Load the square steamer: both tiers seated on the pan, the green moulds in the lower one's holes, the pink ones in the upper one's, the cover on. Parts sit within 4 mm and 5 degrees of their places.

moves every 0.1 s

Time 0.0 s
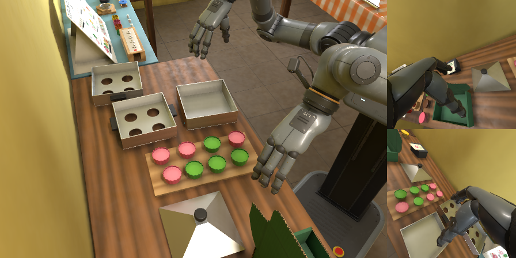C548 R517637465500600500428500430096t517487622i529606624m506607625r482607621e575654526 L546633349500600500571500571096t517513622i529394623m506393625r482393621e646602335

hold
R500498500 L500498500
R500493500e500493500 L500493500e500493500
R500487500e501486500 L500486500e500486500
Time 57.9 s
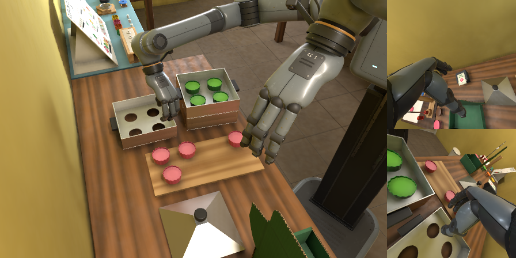C548 R479682441487599504561511422047t517509624i526573625m506574625r485572621e546622494 L535595338500600500571500571096t517513622i529394623m506393625r482393621e635564324

R470510473510515501500t500512500i499493500m500495500r500495500
R472509474510514501500t500511500m500496500r500497500
R479510480508511501500t500511500
R486510487505507501500t500502499i500497499m500497499
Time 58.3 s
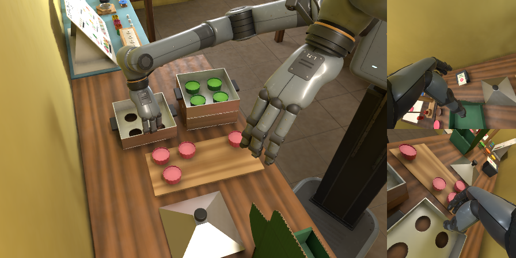C548 R467687431490597522544524413026t517524624i525566625m506567625r486567621e538624476 L535595338500600500571500571096t517513622i529394623m506393625r482393621e635564324

R493507494t500501500i500500499m500499500
Rt500501500i500500499
R501500500500500501500t500507500i500498500m500499500
Rt500502500i500500501m500501500
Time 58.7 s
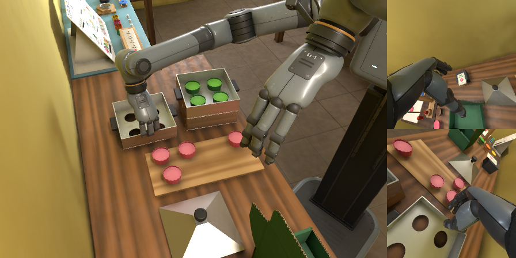C548 R466688430490597523542525413024t517525624i525566624m506566625r486567621e537624473 L535595338500600500571500571096t517513622i529394623m506393625r482393621e635564324

Rt500503499i500500501m500500499
R500502500t499500500i500502500m500501500
R499510501
R498518501500501500500
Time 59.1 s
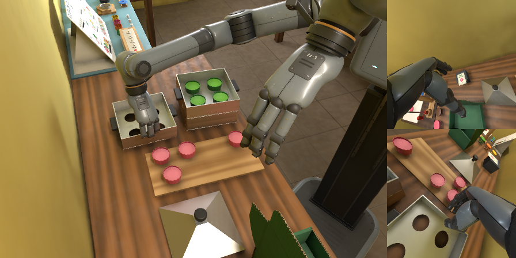C548 R466691430489597523542525413022t516527623i525566625m506566624r486567621e537625472 L535595338500600500571500571096t517513622i529394623m506393625r482393621e635564324

R498523500
R500524499
R500521499
R500517500
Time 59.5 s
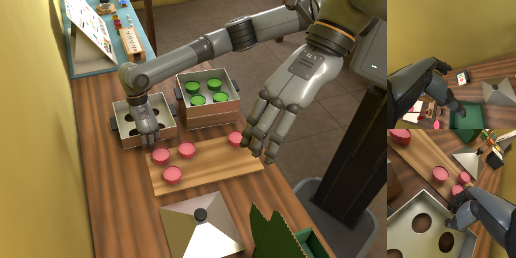C548 R465700430490597523542525413022t516527623i525567625m506566624r486567621e537628467 L535595338500600500571500571096t517513622i529394623m506393625r482393621e635564324

R500510500
hold
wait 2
R501500500t500503500i500498500m500497500r500497500
Rt500505500i500496500m500495500r500495500
